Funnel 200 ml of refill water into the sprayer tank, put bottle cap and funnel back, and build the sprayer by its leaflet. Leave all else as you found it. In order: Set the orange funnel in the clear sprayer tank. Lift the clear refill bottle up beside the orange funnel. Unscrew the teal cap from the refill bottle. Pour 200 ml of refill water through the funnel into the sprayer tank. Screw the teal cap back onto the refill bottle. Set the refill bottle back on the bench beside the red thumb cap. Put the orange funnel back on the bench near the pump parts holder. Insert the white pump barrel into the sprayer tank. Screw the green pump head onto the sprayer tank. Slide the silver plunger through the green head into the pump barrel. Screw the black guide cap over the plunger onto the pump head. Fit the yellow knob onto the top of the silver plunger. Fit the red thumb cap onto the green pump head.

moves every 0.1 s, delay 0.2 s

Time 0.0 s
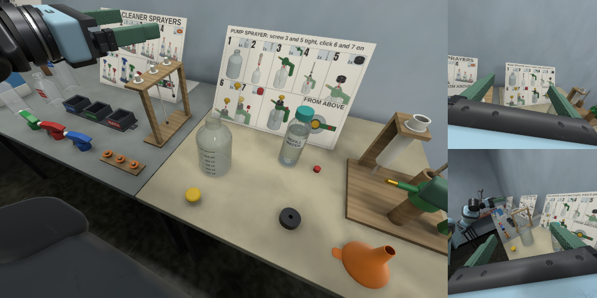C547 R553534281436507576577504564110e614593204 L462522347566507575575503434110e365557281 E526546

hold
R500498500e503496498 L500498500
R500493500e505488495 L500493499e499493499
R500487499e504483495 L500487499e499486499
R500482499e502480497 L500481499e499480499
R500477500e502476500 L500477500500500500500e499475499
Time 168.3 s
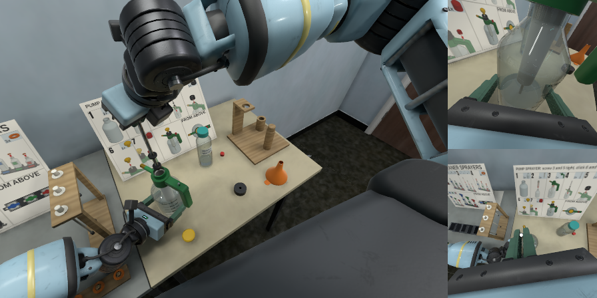C547 R456563327449577538560500580006e558513326 L460643330543534584589500455091e386582242 E476547

hold
hold
hold
hold
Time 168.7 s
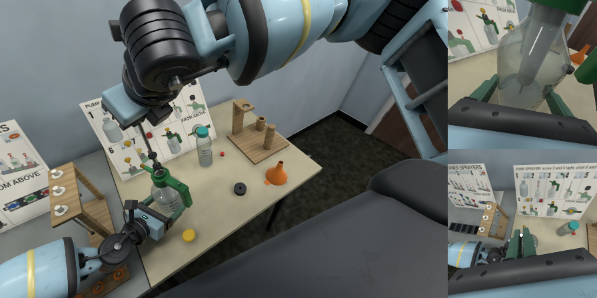C547 R456563327449577538560500580006e558513326 L460643330543534584589500455091e386582242 E476547

hold
hold
hold
hold
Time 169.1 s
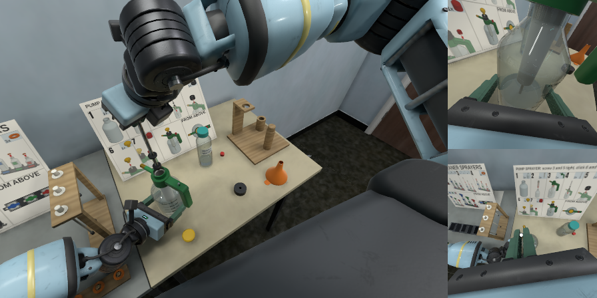C547 R456563327449577538560500580006e558513326 L460643330543534584589500455091e386582242 E476547

hold
hold
hold
hold
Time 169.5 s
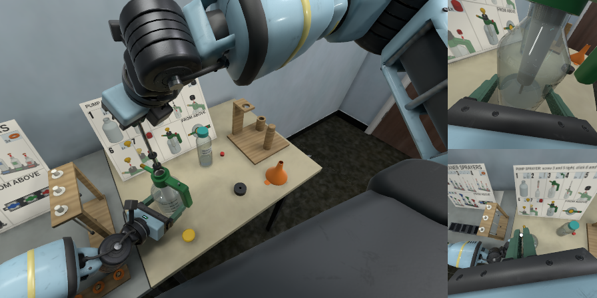C547 R456563327449577538560500580006e558513326 L460643330543534584589500455091e386582242 E476547

hold
hold
hold
hold
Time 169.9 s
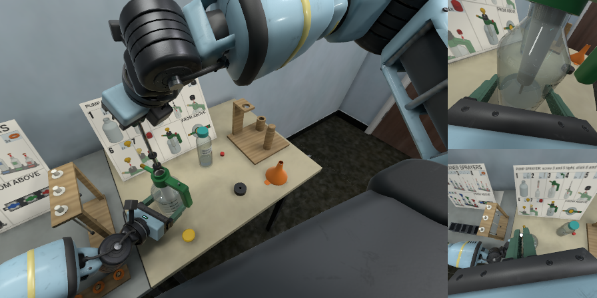C547 R456563327449577538560500580006e558513326 L460643330543534584589500455091e386582242 E476547

hold
hold
hold
hold
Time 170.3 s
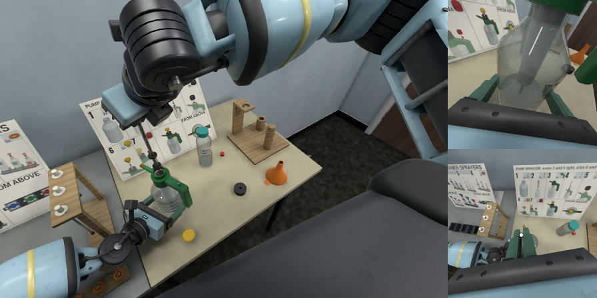C547 R456563327449577538560500580006e558513326 L460643330543534584589500455091e386582242 E476547

hold
hold
hold
hold
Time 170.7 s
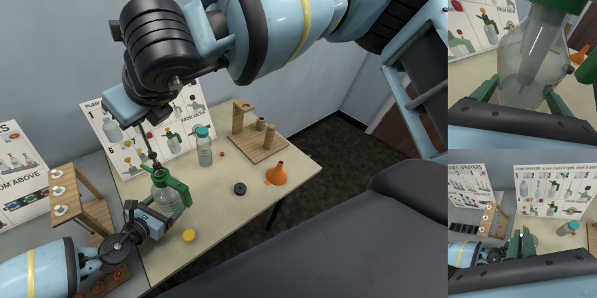C547 R456563327449577538560500580006e558513326 L460643330543534584589500455091e386582242 E476547

hold
hold
hold
hold
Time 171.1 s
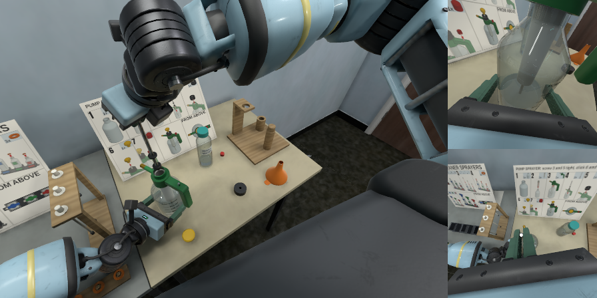C547 R456563327449577538560500580006e558513326 L460643330543534584589500455091e386582242 E476547

hold
hold
hold
hold
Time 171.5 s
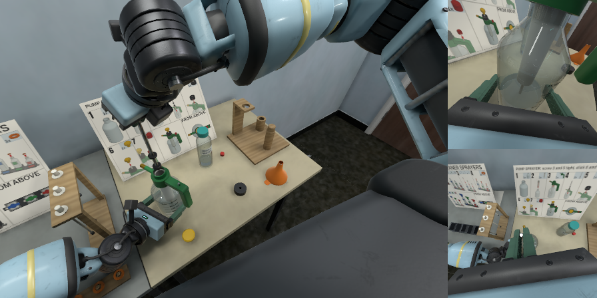C547 R456563327449577538560500580006e558513326 L460643330543534584589500455091e386582242 E476547

hold
hold
hold
hold
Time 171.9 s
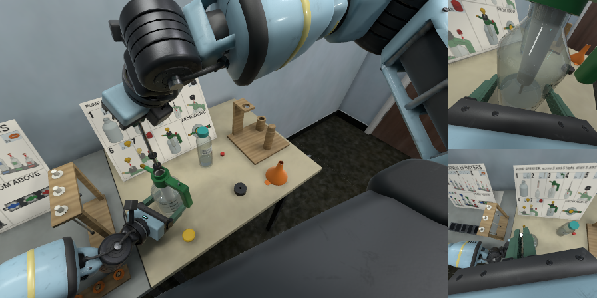C547 R456563327449577538560500580006e558513326 L460643330543534584589500455091e386582242 E476547

hold
hold
hold
hold
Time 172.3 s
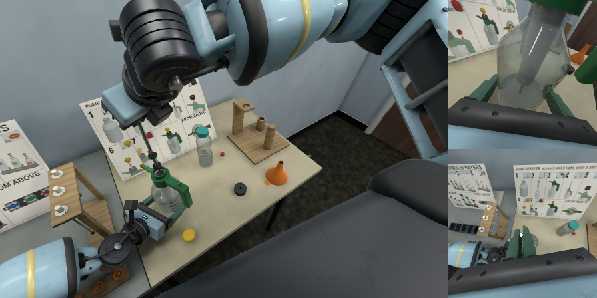C547 R456563327449577538560500580006e558513326 L460643330543534584589500455091e386582242 E476547

hold
hold
hold
hold
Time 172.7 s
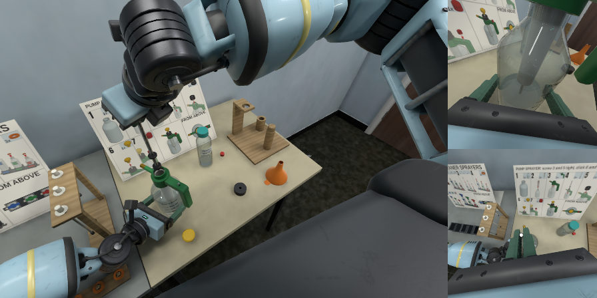C547 R456563327449577538560500580006e558513326 L460643330543534584589500455091e386582242 E476547

hold
hold
hold
hold
